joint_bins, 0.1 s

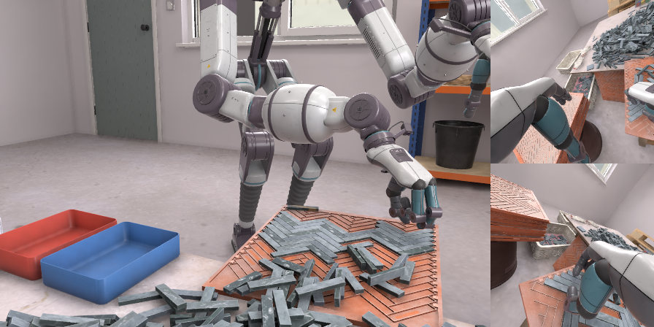R joints 61 11 -38 80 -4 -57 44, 829 -7 33, 11 5 -99, 99 -2 10, 13, tips 24 35 133, 26 81 135, 9 54 93. L joints 61 19 -17 104 14 -86 20, 807 195 247, 0 0 -100, -100 0 0, 119, tips 21 14 152, 30 -130 154, 6 -130 154. Torso joints 251. Camera 1502 -566 357, -93 29 -23, 29 96 0

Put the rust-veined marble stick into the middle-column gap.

123 130 130 138 123 120 133 28 128 128 128 128 128 128 128 128 128 128 128 128 128 128 128 128 255 128 128 128 128 128 128 128 128 128 128
